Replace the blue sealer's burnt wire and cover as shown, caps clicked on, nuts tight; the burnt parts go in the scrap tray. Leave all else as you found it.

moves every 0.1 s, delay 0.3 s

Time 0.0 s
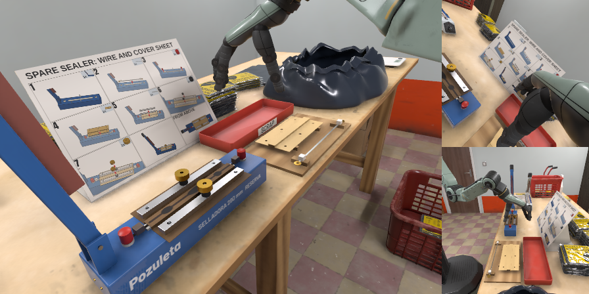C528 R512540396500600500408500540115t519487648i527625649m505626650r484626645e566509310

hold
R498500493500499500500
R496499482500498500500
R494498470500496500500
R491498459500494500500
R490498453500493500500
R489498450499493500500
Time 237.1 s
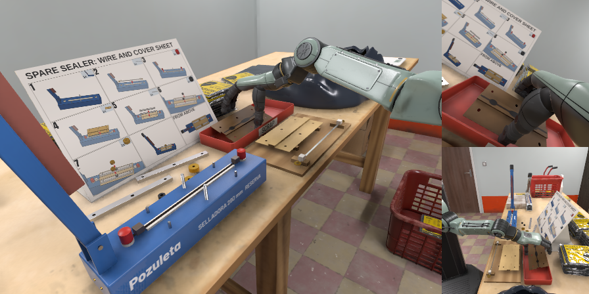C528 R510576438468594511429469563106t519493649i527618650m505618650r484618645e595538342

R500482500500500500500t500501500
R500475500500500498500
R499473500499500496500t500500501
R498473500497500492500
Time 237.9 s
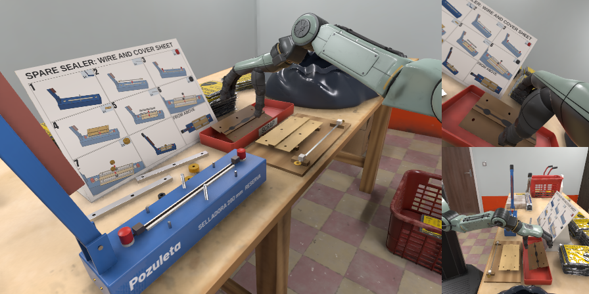C528 R510564438475596509427475564104t519495649i527618650m505618650r484618646e592536345

R499484500497500491500
R500492500498501495500
R500497500
hold
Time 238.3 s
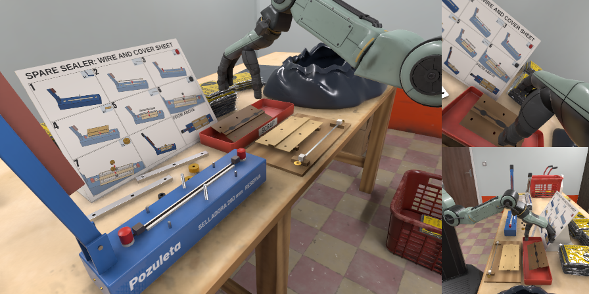C528 R510553438495600502425495565104t519495649i527618650m505618650r484618646e583527353

hold
R504508497498499497500
R509516494496499494500
R512522492494500493500
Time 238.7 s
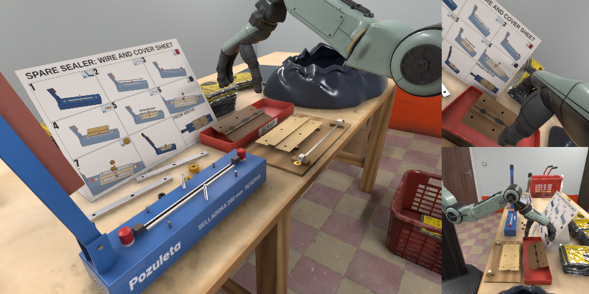C528 R510551438500600500425500566104t519495649i527618650m505618650r484618646e581525355

R514524491493501492500
R513523491493500492500
R509519493495500494500
R505515497497500496500
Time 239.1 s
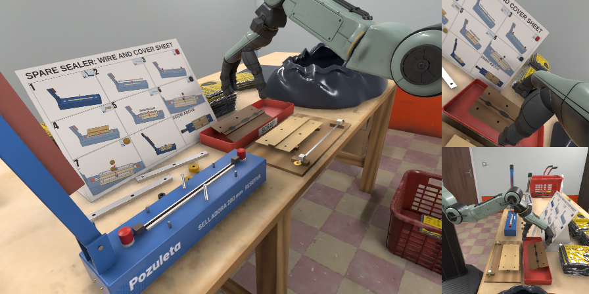C528 R513557435507600494425509565104t519495649i527618650m505618650r484618646e581525355

R502513499498500498500
R500511501
R500511501
R501508499
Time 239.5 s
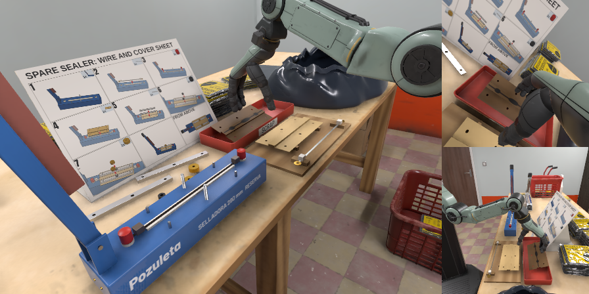C528 R518566432516598486427521564104t519495649i527618650m505618650r484618646e581525355

R503505497
R505503496
R506503495
R506503495
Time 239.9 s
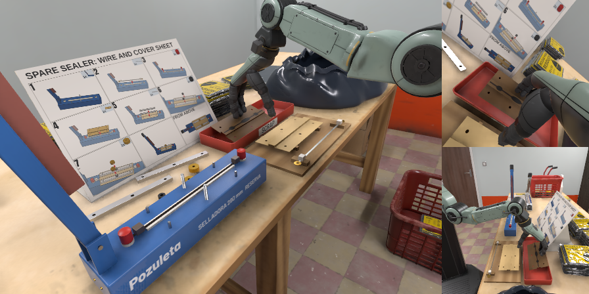C528 R518571432517597485427522564104t519495649i527618650m505618650r484618646e581525355

R506502495
hold
R501501499
hold
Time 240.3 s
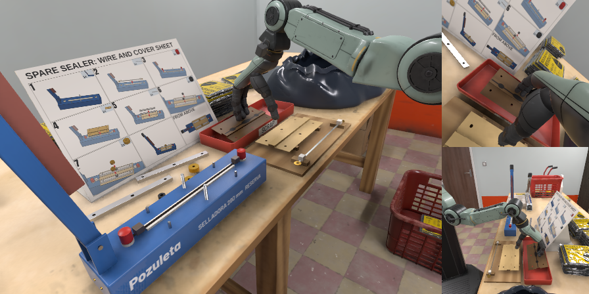C528 R520572430516598485427522564104t519495649i527618650m505618650r484618646e583528353

hold
R500490500
R500480500
R500470499
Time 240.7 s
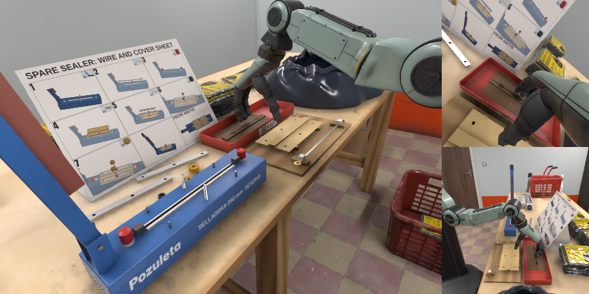C528 R521572429516598485427522564104t519495649i527618650m505618650r484618646e584528352

R499466496501500500500
R495467490502500501500
R492473482502500503500
R488480473503500505500
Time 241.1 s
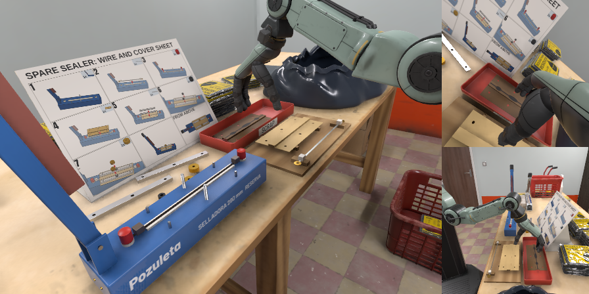C528 R521563429516598486427522564104t519495649i527618650m505618650r484618646e583527353

R485487467505500506500
R483493463506499507500
R483496463505499507500
R486498471504500506500
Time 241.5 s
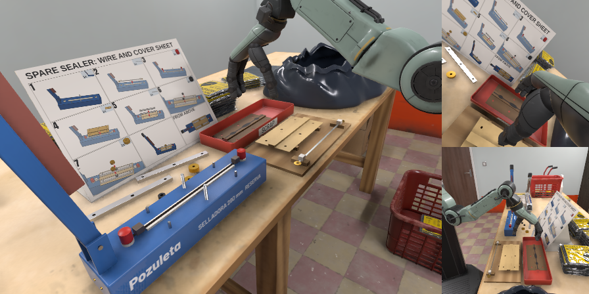C528 R516552420510599491426514566104t519495649i527618650m505618650r484618646e582529349

R490499480503500504500
R495499489501500502500
hold
hold
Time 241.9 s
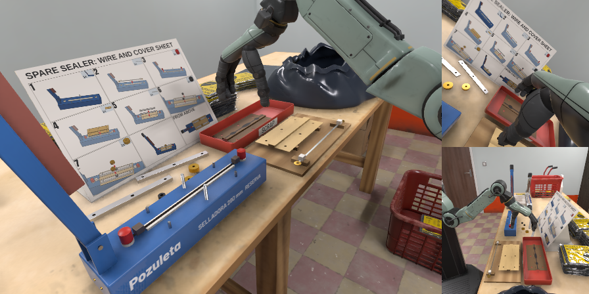C528 R509550406501600500425501566104t519495649i527618650m505618650r484618646e584537337

hold
hold
Rt500499500i499501500m500493500r500498500
Rt500497500i497504500m500468491r500478498
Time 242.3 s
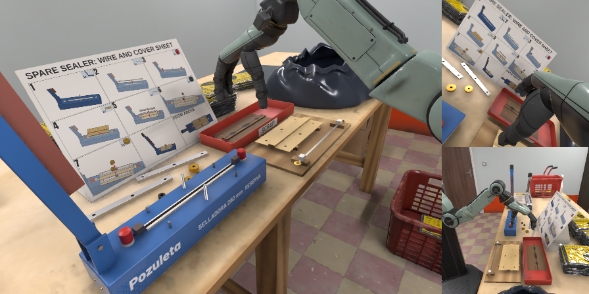C528 R508550405500600500425500566104t519495649i527618650m505618650r484618646e584538335

Rt500494499i495506499m502443466r501444479
Rt500494499i494505499m503447447r502436450
Rt500495499i496503499m504471457r501460443
Rm502493479r502486462
Rm500497492
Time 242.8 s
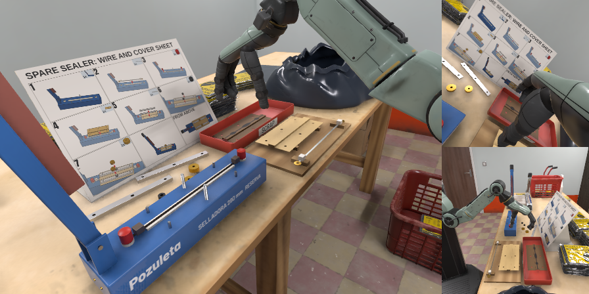C528 R508550405500600500425500566091t519492649i524622650m503582638r484590641e584538335

Rm500499494r501499492
R500500499t500504501i500498500
R500501494t500507501i500495501
R500502488500501500500t500510501i500493501
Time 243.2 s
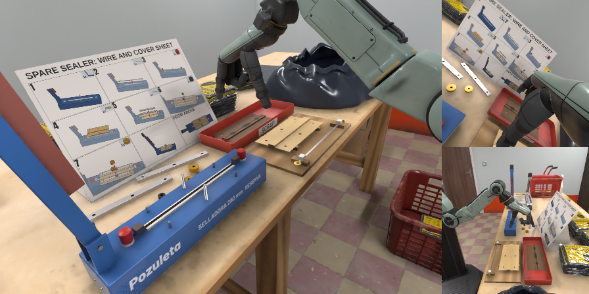C528 R508550405500600500425500566083t519487647i520625648m508553595r486548585e584538335

R500502486t500511501i500491501
R500502486500501500500i500490501
R500502485500501500500t500506500i499490500
R500502485500501500500i499489500
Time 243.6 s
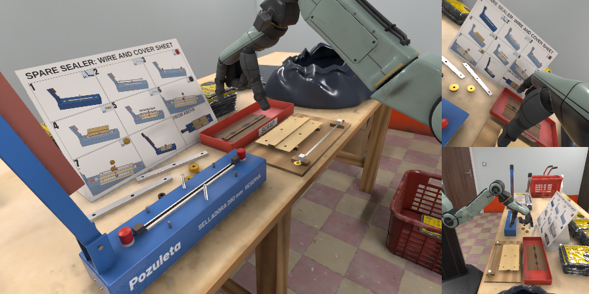C528 R508550402500600500425500566075t519493648i520620649m508552590r487548579e585539333

R500503486500501500500t500502498i500489500
R500502486500501500500t500505499i500489500
R500502486500501500500t500508500i500490500
R500502486t500510500i500490500
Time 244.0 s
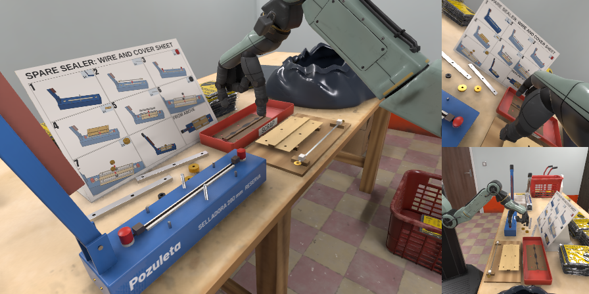C528 R508551396500600500426500567057t520503649i519607650m508552590r487548579e586541329

R500502485499501500500t500511500i500489500
R501502485t500511500i501489500
R501502486500501499500t500511500
R500503486500502499500t500510500i500495500
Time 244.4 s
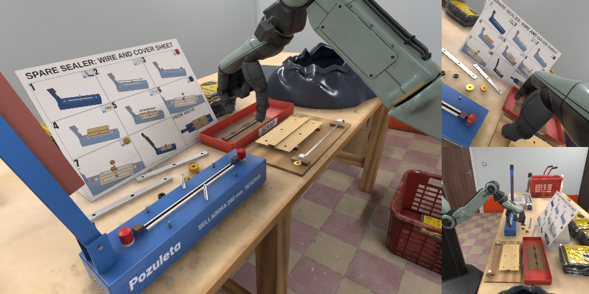C528 R508552389500600501427499569043t520510649i519593650m508552590r487548579e588543325

R499502486t500510500i500496500
R500502485500501500500t500499500i500498500
R501502486500501500500t500504499i501492498m500500498r500500499
R500502486t500501500i500499500m500501500r500500501
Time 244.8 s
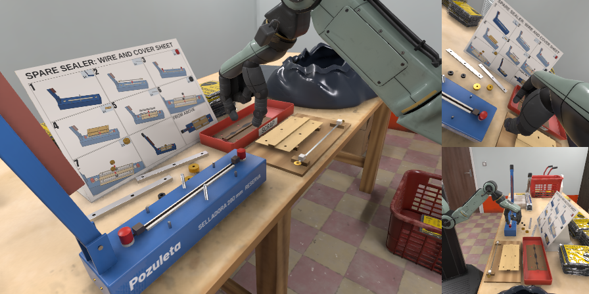C528 R508553383500600500429500570024t519524649i520583650m508552590r487548579e589544321

R500502486500501500500t500504500r500500501
R500503486t500503501
R500504488499501500500t500503499i500496499r500500499
R500505492t501512497i502487497m500500497r500500497
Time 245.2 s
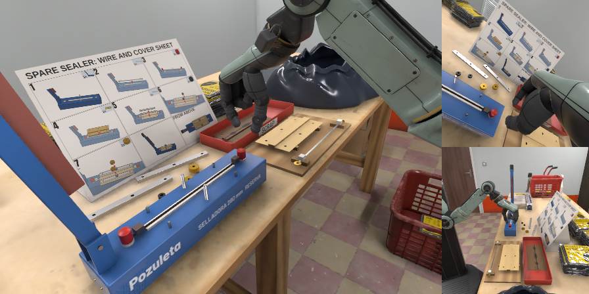C528 R508554377500600500430500571017t519529648i521577649m508552589r487548579e591545318

R500504496t500502500i500499500m500499500r500501500
Rt500506499i500497499m500500499r500500499
Rt499495502i498508502m500500502r500500502
Ri499506501
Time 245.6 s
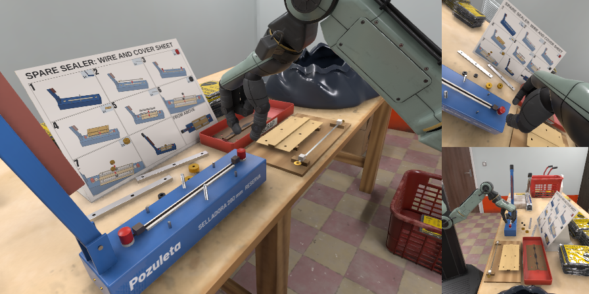C528 R508556372500600500431500572011t520534648i521574649m508553589r487548579e592546315

Rr500500501
Ri500502500
hold
hold
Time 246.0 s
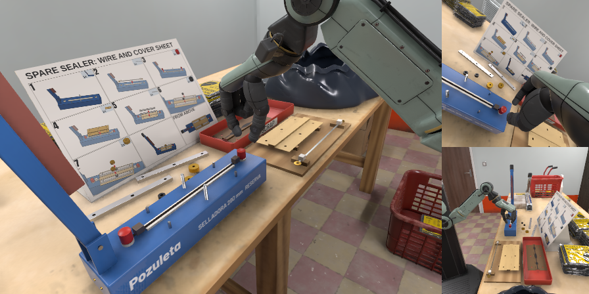C528 R508556371500600500431500572012t519534649i520578650m508553590r487548580e593547315

R497506497
R494512494
R494514494
R496513496
R498513498
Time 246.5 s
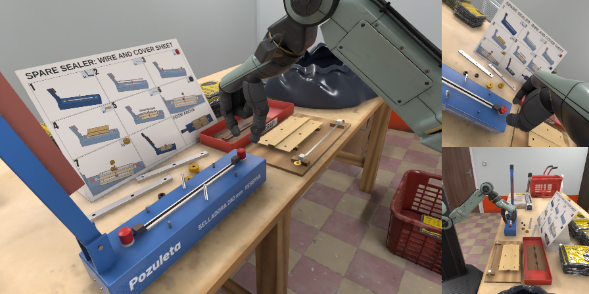C528 R507557371500600500431500572014t519532649i521579650m508553590r487548580e593547314

R500512500
R501507500
hold
hold
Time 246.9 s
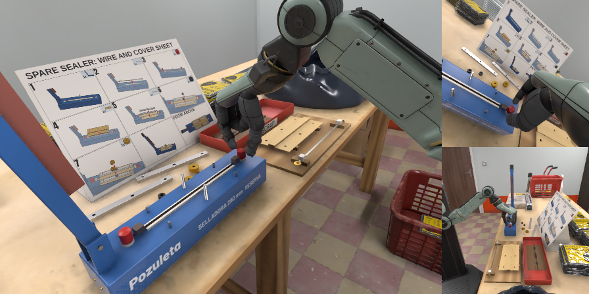C528 R505563369500600500431500572014t519532649i521579650m508553590r487548580e594547313

hold
Rt501503500i500499500
Rt500507500i500496500
Ri500496500
Rt500506500i500496500
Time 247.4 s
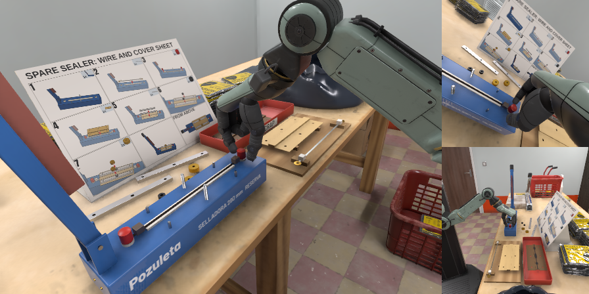C528 R505565369500600500431500572014t519533649i521579650m508553590r487548580e595548312

Rt500505500i500495500
Rt500505499
Rt500502499i500499500
Rt501513496i502489496m500500498r500500498
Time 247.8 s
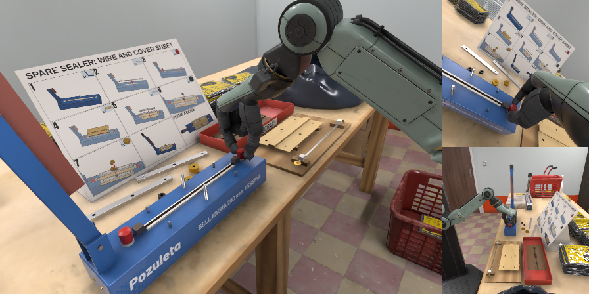C528 R505565369500600500431500572005t519540649i521575650m508553590r487548580e595548312

Rt503523492i504478492m500499496r500500496
Rt503531488i505471488
Ri505472488m500500496r500500496
Rt504530488m500500496r500500497
Rm500500496r500500497
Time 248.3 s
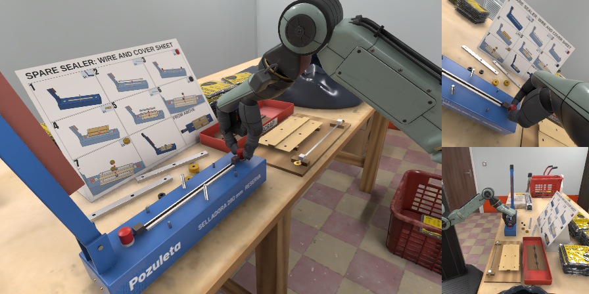C528 R505565369500600500431500572002t519542649i522573650m508552587r487548577e595548312

Rt506529488m500500496r500501497
hold
Rt507530487m500500496r500501497
R500496502501501500500
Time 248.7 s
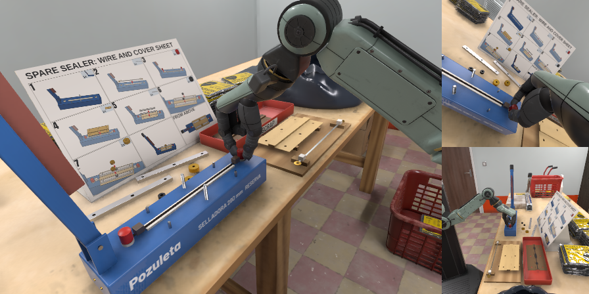C528 R505565369500600500431500572000t518543648i524571650m508552582r487549573e595548312

R500492502t508529488m500501497r500501497
R500489502
R501490501
R501493501t507527490i502476490m500501499r500501499
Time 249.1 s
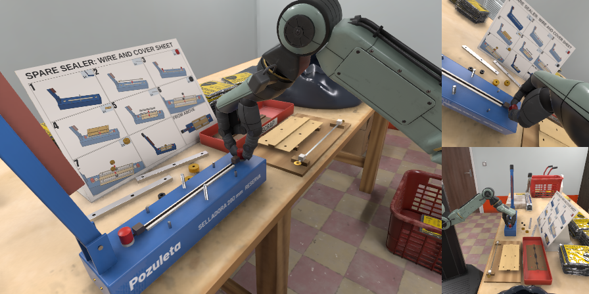C528 R505565369500600500431500572000t518543648i524571650m508552578r487550570e595548312

R500493501t507519494i501483494m500501498r500502498
R500495500t507513496i500489496
hold
Rt502515495
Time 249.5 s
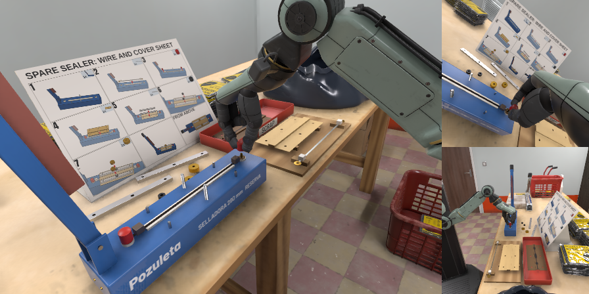C528 R505561369500600500431500573001t519543648i523571650m508554576r487551568e594547313

Rr500499501
hold
Rt499513496m500500501
hold
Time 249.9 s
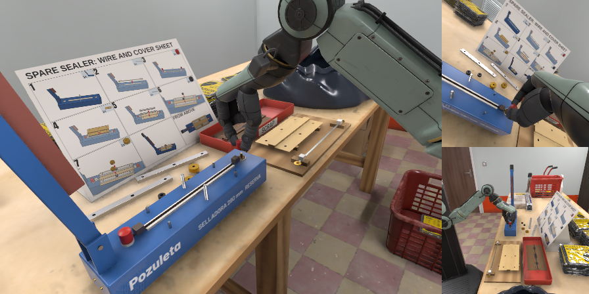C528 R505560369500600500431500573002t524542649i521573650m508554575r487552566e593547313

hold
R499492501500499500500
R498485504500497500500
R494487512500492500500
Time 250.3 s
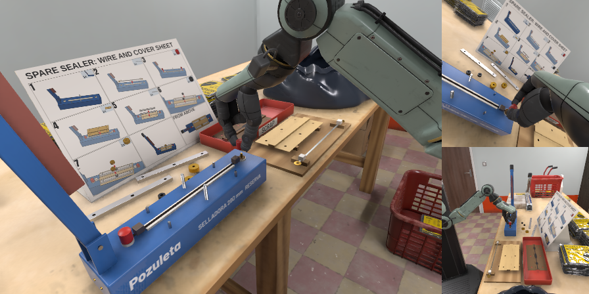C528 R505560369500600500431500573002t523542649i521573650m508554576r487551567e593547313

R490494519500487500500
R487497524499484500500t499515495i502486495
R486499526499483500500t500518494i503483494
R486500526500483501500t500521493i503480493
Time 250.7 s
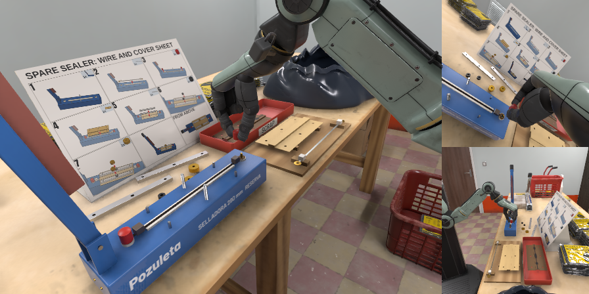C528 R503555373500600501425500566002t523542649i521573650m508554576r487551567e590546316

R487501525500483501500t501523491i504477491
R489507522500485501500t501526490i504474490
R491514518500488501500t502529488i505472488
R494523511500492500500
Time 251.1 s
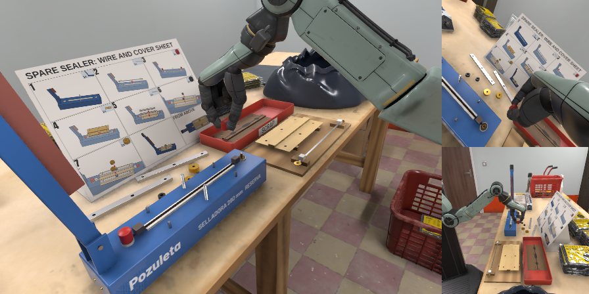C528 R497555384500600500411501545002t522543648i521573650m508554576r487551567e585541326

R496530506501496501500
R499536502t505527489i500472488
R501538500t510525490
R501532500500500500500
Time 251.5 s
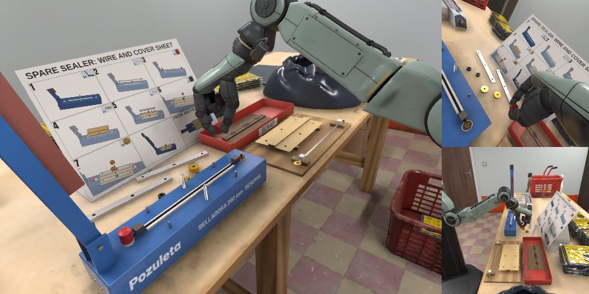C528 R494563391501600500404501530000t517545647i528571650m508554576r487551567e582538333

R500524500t514526490i504473488
R500516499
R500512499t507524490i505475490
R500506499t503517494i503483494m500500499r499501499
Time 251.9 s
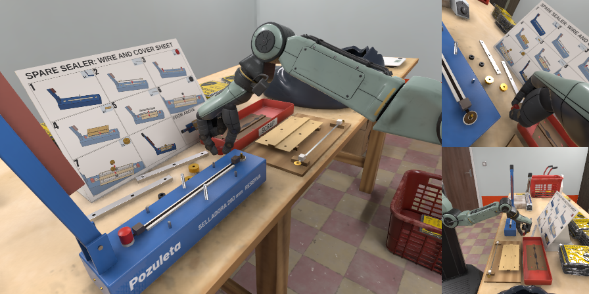C528 R494577392500600500404500529000t518544648i521572650m508554576r487551567e585540331

Rt500511496i500488496
hold
hold
Rt501507498i501494498
